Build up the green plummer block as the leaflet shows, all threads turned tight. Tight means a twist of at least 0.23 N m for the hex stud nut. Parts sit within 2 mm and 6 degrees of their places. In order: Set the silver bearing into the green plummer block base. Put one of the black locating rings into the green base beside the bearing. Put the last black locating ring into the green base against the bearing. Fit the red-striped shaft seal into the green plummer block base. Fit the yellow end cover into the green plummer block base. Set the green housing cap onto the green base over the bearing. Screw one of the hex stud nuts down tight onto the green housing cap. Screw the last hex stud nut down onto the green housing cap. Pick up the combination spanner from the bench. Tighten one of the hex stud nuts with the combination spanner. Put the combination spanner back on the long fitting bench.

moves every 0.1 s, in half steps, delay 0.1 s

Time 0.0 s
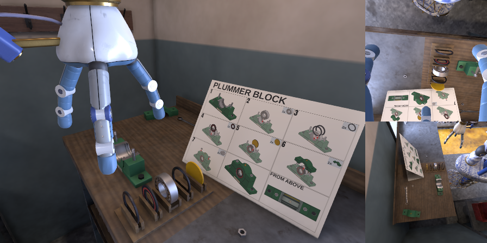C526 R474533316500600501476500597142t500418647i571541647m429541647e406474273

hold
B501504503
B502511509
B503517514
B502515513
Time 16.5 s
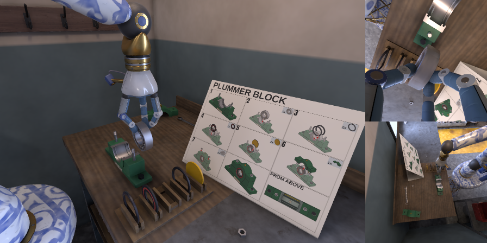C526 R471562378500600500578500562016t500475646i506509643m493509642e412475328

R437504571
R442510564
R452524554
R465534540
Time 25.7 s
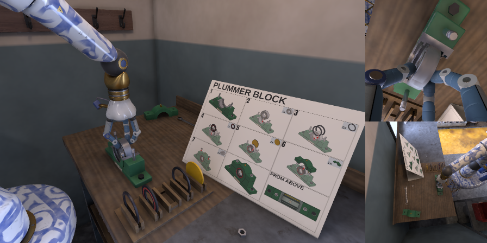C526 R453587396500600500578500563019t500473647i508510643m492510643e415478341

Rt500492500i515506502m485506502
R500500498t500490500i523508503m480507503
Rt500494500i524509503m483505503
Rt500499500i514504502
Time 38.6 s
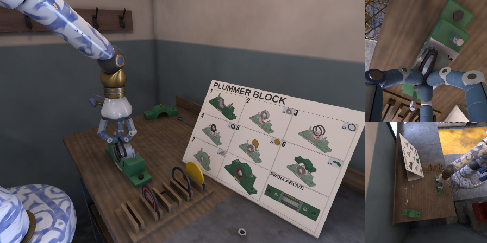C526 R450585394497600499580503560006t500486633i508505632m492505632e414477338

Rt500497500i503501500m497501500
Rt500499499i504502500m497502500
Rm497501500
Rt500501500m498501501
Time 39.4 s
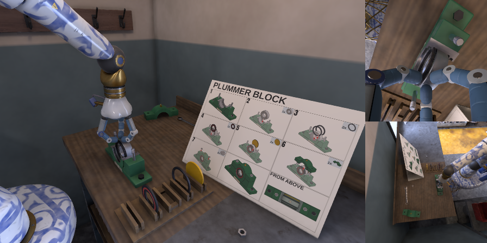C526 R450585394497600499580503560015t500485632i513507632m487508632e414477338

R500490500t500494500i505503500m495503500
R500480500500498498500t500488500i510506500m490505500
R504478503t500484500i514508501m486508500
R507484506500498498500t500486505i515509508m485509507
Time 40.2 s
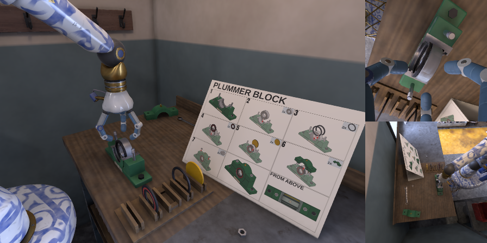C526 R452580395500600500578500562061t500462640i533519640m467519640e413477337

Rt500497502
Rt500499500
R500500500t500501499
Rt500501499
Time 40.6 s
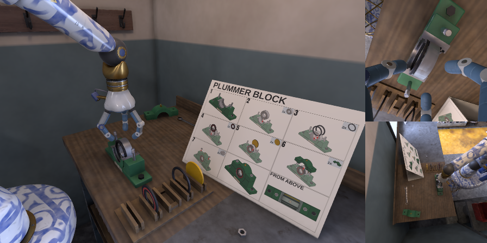C526 R453580396500600500578500563062t500460641i534519641m466519640e414477337

R500502500
R500516500
R500530500
R502542502
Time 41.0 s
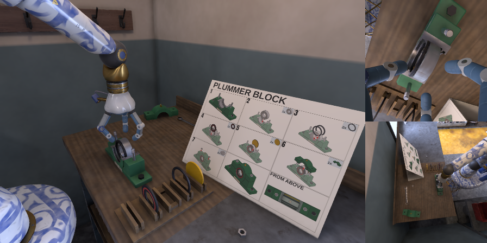C526 R453583396500600500578500563062t500461641i534519641m466519640e414477338

R500546500
R498536498
R496524497
R493512494
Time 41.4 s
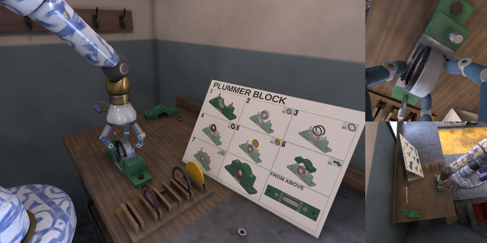C526 R453591396500600500578500563062t500461641i534519641m466519640e417479342

R491504494
R495500495
hold
hold
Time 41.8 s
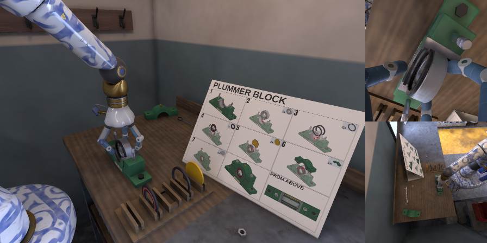C526 R452592395500600500578500563062t500461641i534520641m466520640e417479342

hold
R504492503m500499501
R505484505
R505470505
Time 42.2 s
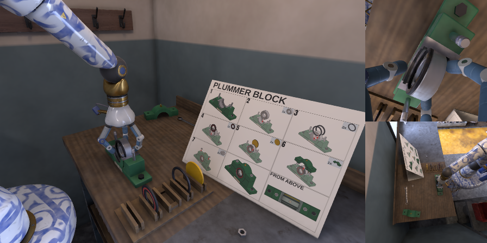C526 R452591395500600500578500563062t500461641i534520641m466519641e417479342

R502458502
R500458500
R500466500m500500499
R502482500
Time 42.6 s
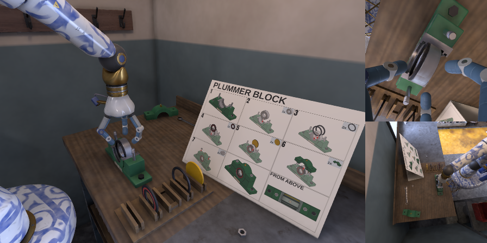C526 R452583396500600500578500563062t500461641i534519641m466519641e415478339

hold
hold
hold
R507488495t500504496i495497494m505498494
R519478487t500511492i490494492m510495492
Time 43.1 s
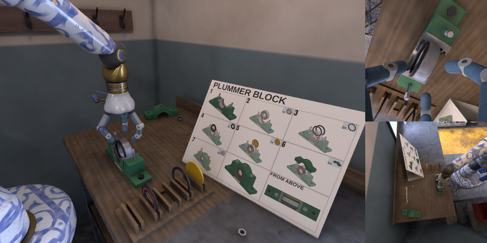C526 R452582396500600500578500563062t500461641i534519641m466519640e414477338

R541480470t500511493i490494494m510494494
R564490454i491495497m509495497
R579496444t500503499
R586498440t500502499i495497499m505497499
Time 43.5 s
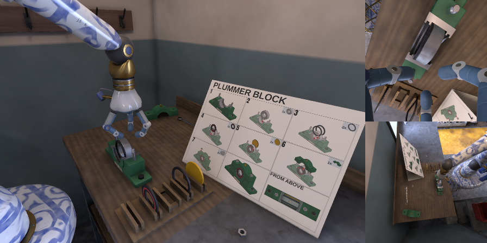C526 R461578390500600500578500563038t500472633i523513633m477513633e415477335

R588498438t500503500i495497500m504497500
R588500438t500504500m504498500
R590502437t500504500
R586502440t500502499i499499499m501500499
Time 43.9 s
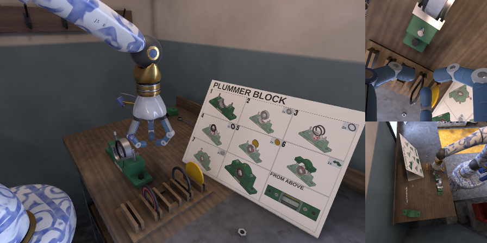C526 R480578377500600500578500563027t500476633i517510633m483510633e421478335

R579506444t500503498i496498497m503498498
R567512452t500502500i499500500m501499500
R542522472t500501500i499499500m501499500
R519528486t500503499i496498498m504498498
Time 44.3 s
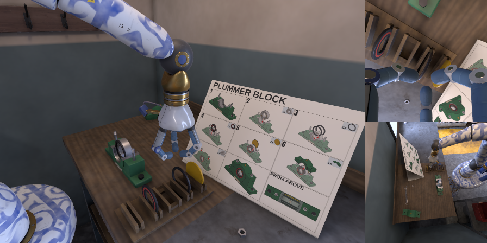C526 R497579365500600500578500563020t500480632i514508632m485509631e430481337

R505520495t500500501i501500500m500500501
Rt500502500i498499499m503499499
Rt500501501i503502502m498501502
Rm498501501
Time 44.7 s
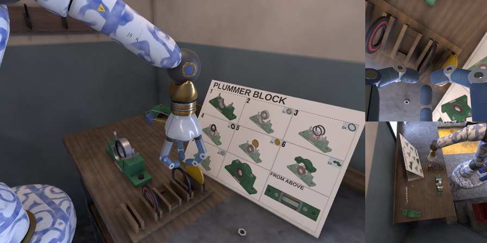C526 R500583363500600500578500563018t500481632i513508631m487508632e433482338

hold
R498510502
R497520504
R499524504
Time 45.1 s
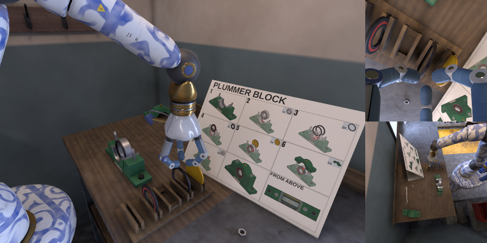C526 R499584363501600500578500563020t500482632i516509633m485509633e433482338

R500522502
R500520500502500500500
R498520500
hold
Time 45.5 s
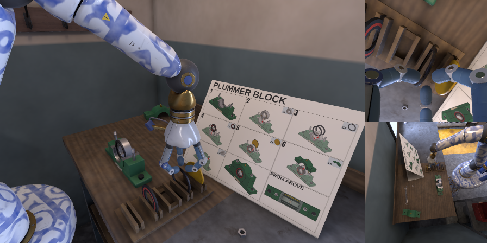C526 R499589363500600500578500563020t500482632i516509633m485509633e435484339

hold
R500500500
hold
Rt500503500i497498500m502499500
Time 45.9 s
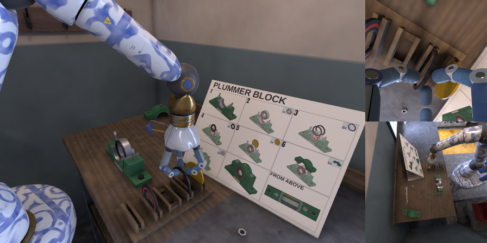C526 R499591363500600501578499563020t500482632i516509633m485509633e435484340

R500498500t500505500i495497500m504497500
Rt500505500
Rt500504500i495497500m504497500
Rt500504500i495497500m505498500
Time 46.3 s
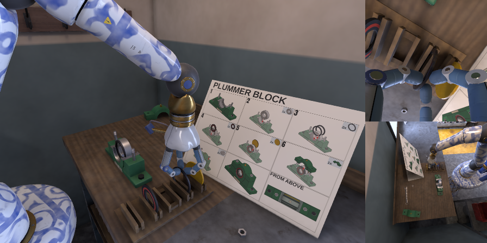C526 R499591363500600501578499563011t500487633i511507633m488507633e435484340

Rt500499500i495497500m501500500
Ri495497499
Rt500503498i498498497m502498498
Rt500507497i496497496m506496496
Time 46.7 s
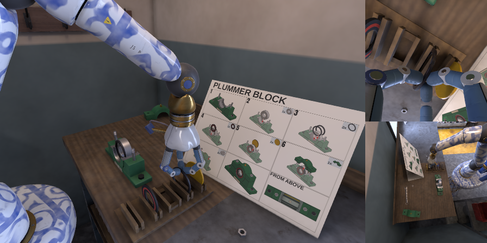C526 R499591363500600501578499563007t500486633i507505633m490506633e435484340

Rt500509495i494495493m509494493
R500496500
R500484500m506495495
R500468500i494494495
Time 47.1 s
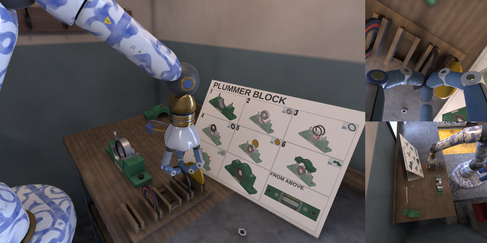C526 R499590363500600501578500563002t500489632i506505631m493505631e435484339

R500456500
R500450500
R500446502
R495446505
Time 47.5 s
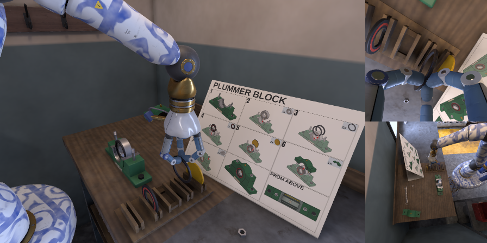C526 R499580364500600501578499563002t500489632i506505631m493505631e432482337

R488442510
R480440516500500500500i495493496m505494496
R467444530
R453456541502500498500
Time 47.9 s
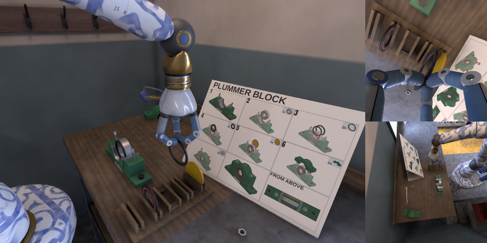C526 R496568367501600501578499563002t500489632i506504632m493505631e426479335

R438472555
R428486563502500498500
R425496567
R423500568502500498500
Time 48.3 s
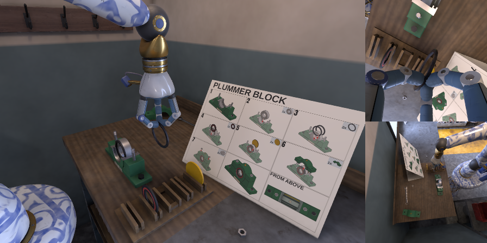C526 R482563379503600502578497563002t500489632i506504632m493505631e418477332

R423502568
R425504567
R433514558502500500500
R443528550502500498500
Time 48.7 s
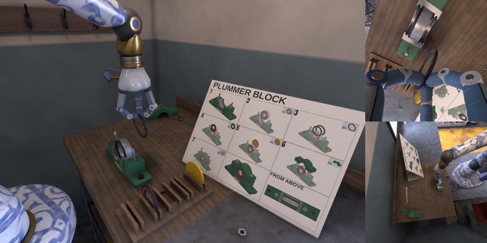C526 R465564393504600503578495563002t500489632i506504632m493505631e413476332

R460540535
R476548520502500500500t500508495i496493496m504494496
R490544508
R498536502
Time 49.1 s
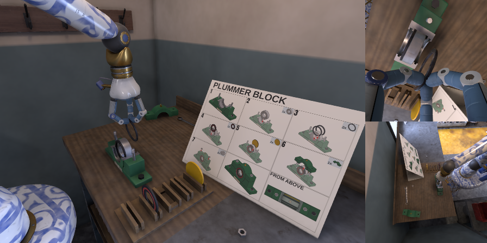C526 R457573400504600504578494562002t500489632i506504632m493504631e413477336

R500522500
hold
hold
hold
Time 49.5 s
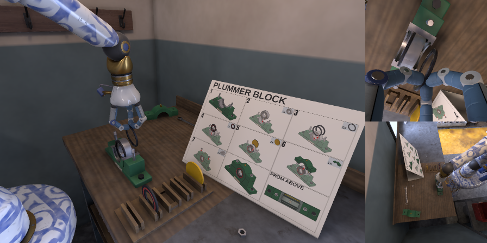C526 R457577400504600504578494562002t500489632i506504632m493504631e415477338

hold
R496504497498500502500
R495510495495500505500
R493512494494502507500
R493512494494502507500
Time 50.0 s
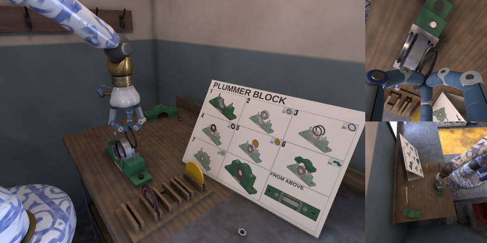C526 R457578399502600502578498562002t500489632i506504632m493504631e415478339

R491512494494502507500t500508494i497493496m503493496
R493512494494502507500
R496508497
hold
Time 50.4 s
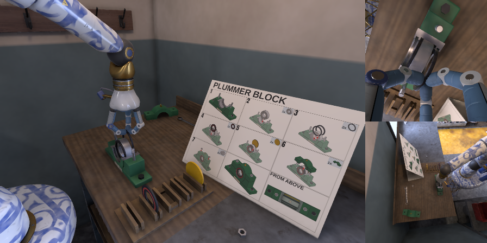C526 R455581398497600498579504561002t500488632i506504632m493504631e417478341

R500504500
R500508500
R500510500
R498510500
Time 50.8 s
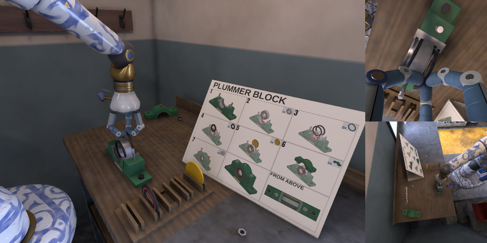C526 R455582398497600498579504561002t500488632i506504632m493504631e417479342

R500510500
R500510500
hold
hold
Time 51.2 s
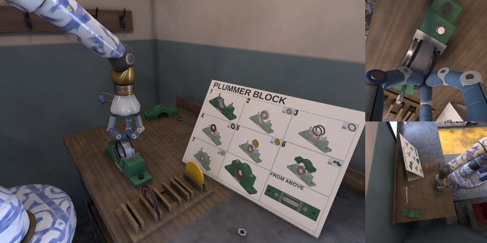C526 R455585398497600498579504561002t500488632i506504632m493504631e418479343

hold
R500500500t500505497i499497498m502497498
Rt500500499i499500500m501500500
Rt500499500i501500500m499500500
Rt500499500i501500500m498500500
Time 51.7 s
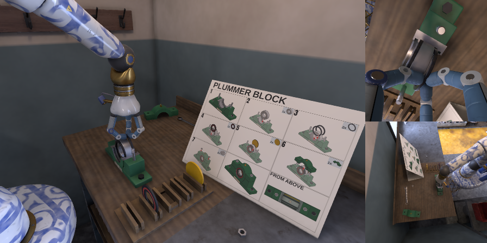C526 R455585398497600498579504561003t500487633i507504632m493505632e418479343

Rt500498499i502501499m498501499
Rt500498499i503501499m497501499
Rt500497500i504502500m496501500
Rt500499500m497501500
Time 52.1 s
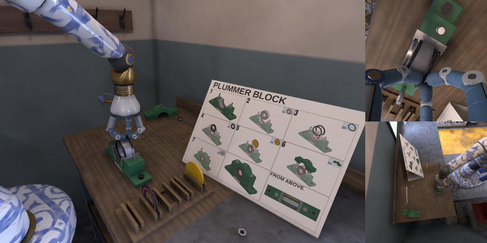C526 R455585398497600498579504561008t500485632i508505632m491506631e418479343

Rt500501500i504502501m498502501
Rt500501500
Rm499501501
hold
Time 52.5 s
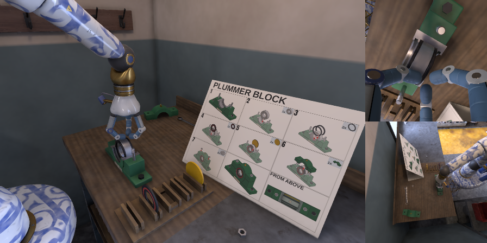C526 R455585398497600498579504561014t500484633i513508633m488507632e418479343

hold
R503484495t500498500i502501500m497501501
R507470485
R520472461m498501500
R533480435m499501500
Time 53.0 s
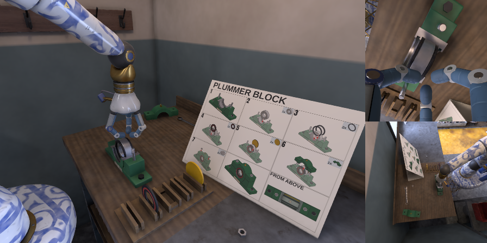C526 R455581397497600498579504561018t500483633i515508633m486508633e417478341

R542490415502498498500
R546496405
R548498402
R548500402498500498500
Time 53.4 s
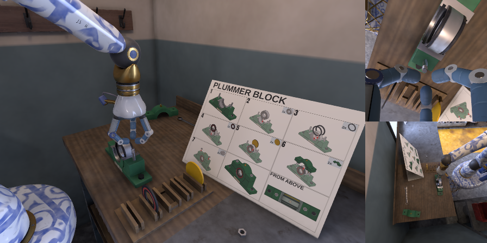C526 R464579380498600500578502562020t500482633i515509633m485509633e414476332

R548500402
R546502405500498498500
R544506413500498498500
R538512424
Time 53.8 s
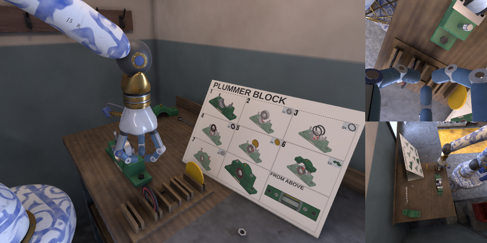C526 R475579359499600500578501562020t500482633i515509633m485509633e413475326

R524522452498500498500
R510528480
R503520495
hold
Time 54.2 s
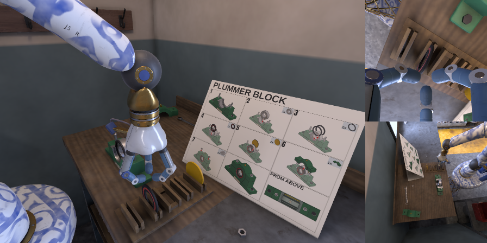C526 R480583348500600501578500563020t500482633i515509633m485509633e416476326

hold
R500500500
R500502500
R498510500
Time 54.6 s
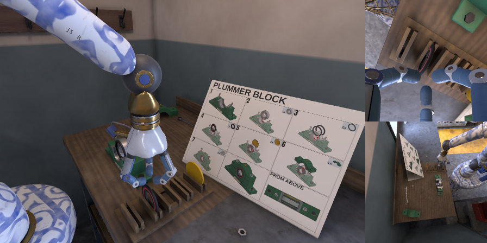C526 R480585347500600500578500563020t500482633i515509633m485509633e417476326

R498518498
R500522498
R500524500
R500522500
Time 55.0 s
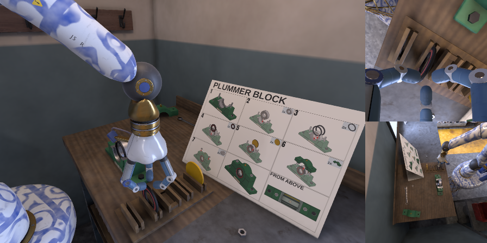C526 R480588347500600500578500563020t500482633i515509633m485509633e419476327

R500518500
R498512500
hold
hold
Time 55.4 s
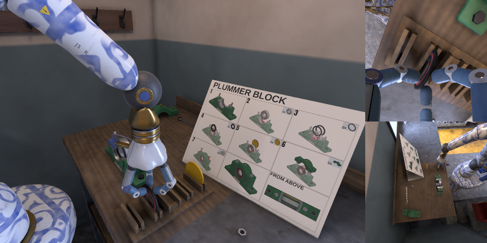C526 R480592347500600500578500563020t500482633i515509633m485509633e421477329

hold
Rt500505500i495497500m504497500
hold
Rt500505500i495497500m505497500
Rt500504500i495497500m505498500
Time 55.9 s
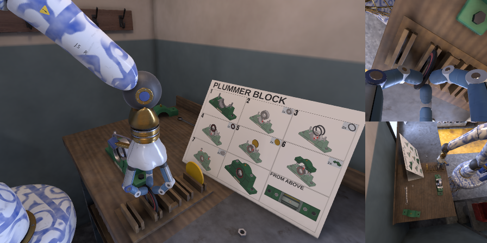C526 R480592347500600500578500563011t500487633i511507633m488507633e421477329

Rt500499500i495497500m505498500
Ri500500499m505497499
Rm505496499
Rt500502499i497498498m501499499
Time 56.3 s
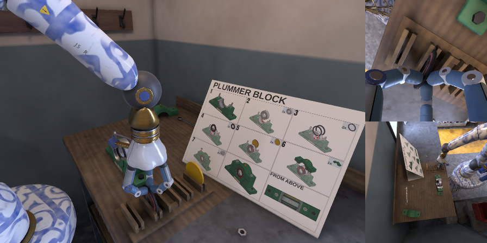C526 R480592347500600500578500563006t500486633i508505633m493505633e421477329

Rt500505497i493496496m503498496
Rt500508496i490494494m506496494
R500490500t500507496i491494494m508495493
R500474500i492494494
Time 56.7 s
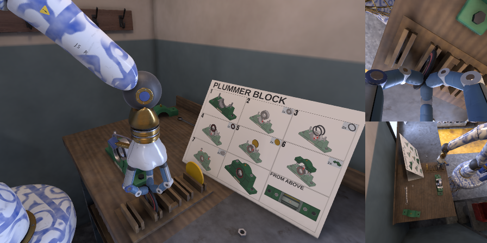C526 R480592347500600500578500563003t500488632i506505632m493505632e421477329

R500460500
R500452500
R500446500
R497442504
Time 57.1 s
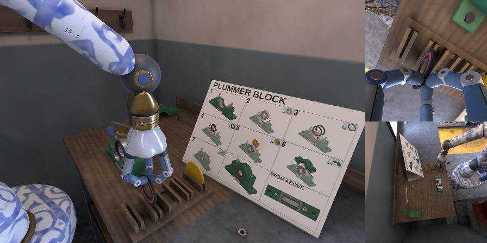C526 R480583347500600500578500563002t500488632i505504632m494504632e416476326

R494440509
R486440518500500500500
R477442532502500498500
R466450548
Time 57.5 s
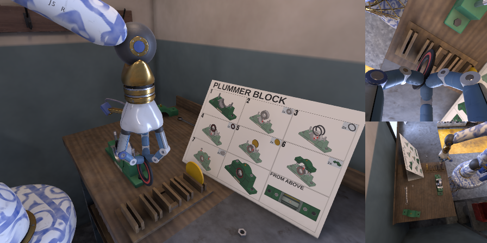C526 R478570350501600501578499563002t500488632i505504632m494504632e410475322

R453464562502500498500
R444482576
R437494581502500500500
R436500585502500498500
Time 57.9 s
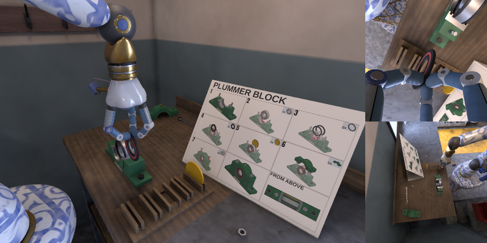C526 R467563364502600502578497563002t500488632i505504632m494504632e404474319

R436502585
R436506583502500498500
R444518576504500499500
R453534562
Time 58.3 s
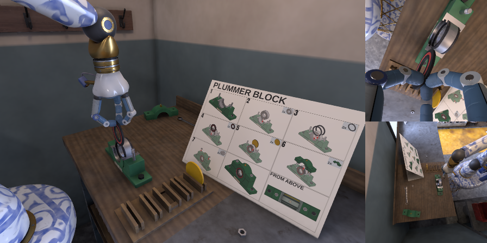C526 R453564382504600502578495563002t500488632i505504632m494504632e403474320

R467548544
R480556527
R491554513
R497546504
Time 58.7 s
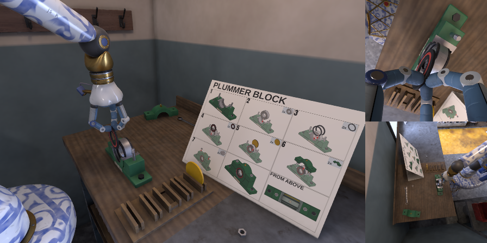C526 R447575391504600503578495563002t500488632i505504632m494504632e407475326

R500530500
R500512500
hold
hold
